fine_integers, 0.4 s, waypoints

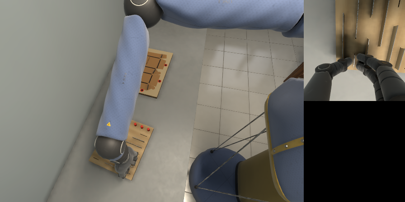R 669 145 36, 0 0 -100, -16 -99 0, 10, tips 0 -17 177, 15 16 178, -15 16 178. Base. Camera 495 257 904, 14 -48 -86, -97 -22 -4
66944,14451,3641,31289,-2537,62,1034,0,-1713,17660,1517,1553,17796,-1517,1589,17780,0,0,0

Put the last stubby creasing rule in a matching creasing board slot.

66884,14403,3452,31296,-2526,75,856,0,-1472,17655,1517,1309,17794,-1517,1391,17775,-1,-2,-1
